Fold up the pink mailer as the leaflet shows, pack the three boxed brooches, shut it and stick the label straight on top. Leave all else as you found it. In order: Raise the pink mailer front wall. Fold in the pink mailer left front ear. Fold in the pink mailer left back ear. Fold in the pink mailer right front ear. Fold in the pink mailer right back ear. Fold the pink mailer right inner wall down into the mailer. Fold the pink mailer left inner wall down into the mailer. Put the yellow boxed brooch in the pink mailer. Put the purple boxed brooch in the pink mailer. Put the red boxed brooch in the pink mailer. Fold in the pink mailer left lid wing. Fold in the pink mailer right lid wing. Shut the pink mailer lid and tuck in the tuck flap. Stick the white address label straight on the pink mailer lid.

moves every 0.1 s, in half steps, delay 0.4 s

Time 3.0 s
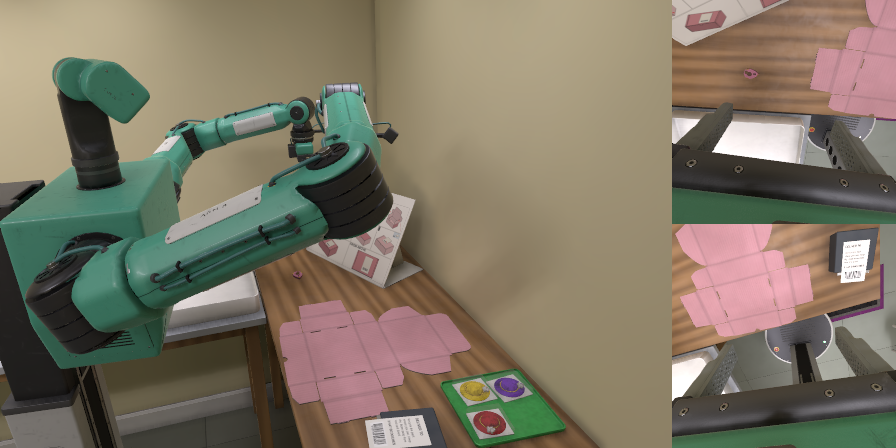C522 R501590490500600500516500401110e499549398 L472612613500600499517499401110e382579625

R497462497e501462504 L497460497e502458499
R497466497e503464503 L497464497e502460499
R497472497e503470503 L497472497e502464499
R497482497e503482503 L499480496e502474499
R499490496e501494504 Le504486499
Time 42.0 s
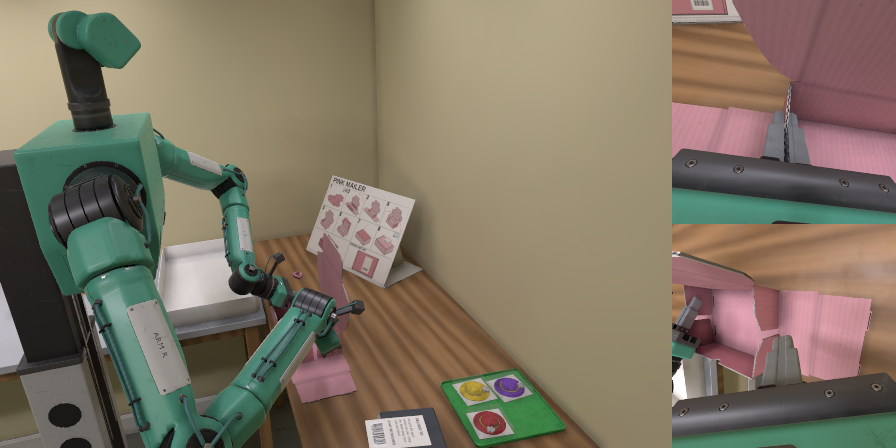C522 R486678496502579561542555427000e440642385 L474692573582553523527500404002e407617637

R495554510 L494510508489498499500
R492530515500500500500 L495510506494498500500
R495508506
hold
hold
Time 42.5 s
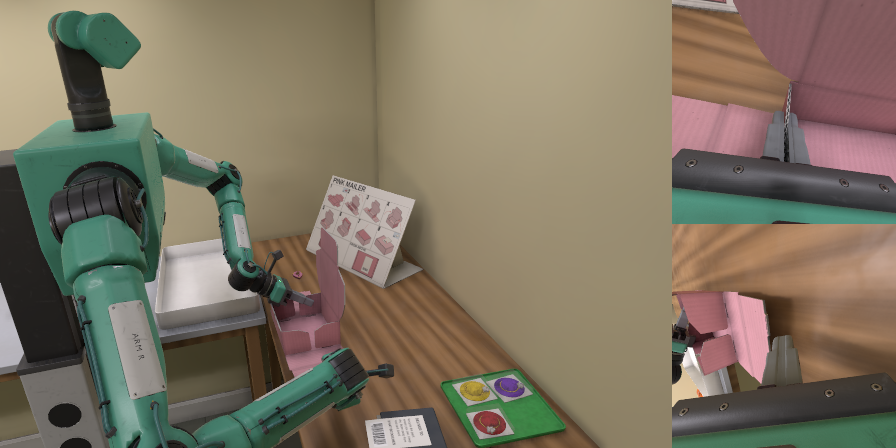C522 R491692479491570571528570434000e434636373 L473692574584553515526486405002e402615640

R494496527
R488490550500498500500
R487468552
R489444545501498497510 L495510504501498502500
R485438546503500495508 L497510499508498504500
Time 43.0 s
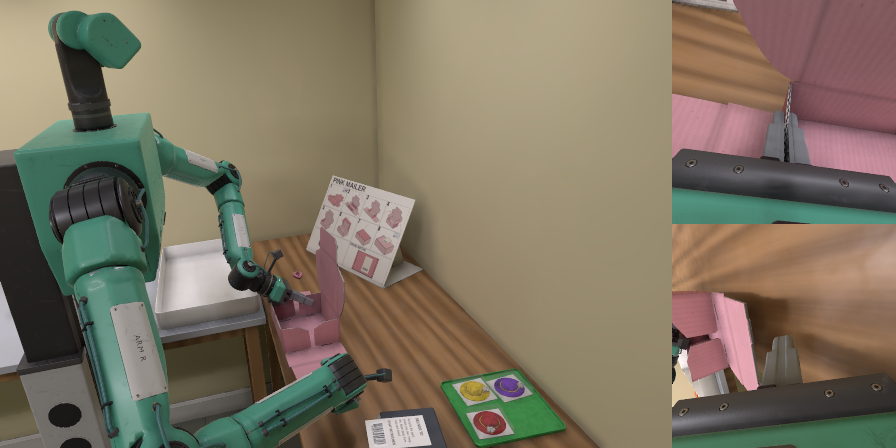C522 R491694481491570571528570434000e433638375 L473692574584553514526484405002e402615641

R482444551500500492524 L499510496514500506500
R483450553492502488500 L499508496518500505500
R482458558485504484540 L499508496516500505500
R481468562480504481525 L497508499512498505500
R479478561475506479514
